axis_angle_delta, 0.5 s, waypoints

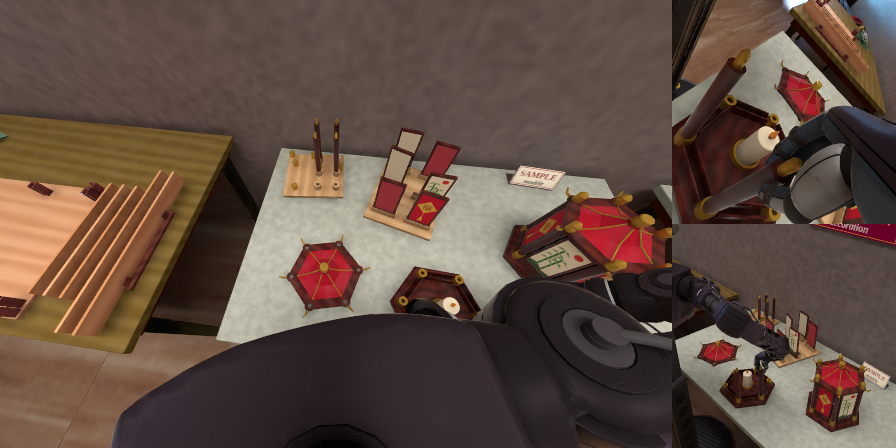R 95 -411 186, 3 -1 -100, 34 94 0, 8, tips 16 26 104, 21 52 106, 6 43 104, -8 36 47, -18 35 43. Base. Camera 111 -16 693, 46 -10 -88, -21 -98 0

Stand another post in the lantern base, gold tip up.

position: 0.3 -0.4 0.0; rotation: 0.04 -0.58 0.82 0.1; gripper: 0.0; thumb: -0.5 1.5 -0.5; index: -0.3 -1.3 -0.5; middle: -0.1 -0.5 -0.3; ring: 0.0 -0.1 0.0; little: 0.1 -0.1 0.0
base: 0.0 0.0 0.0
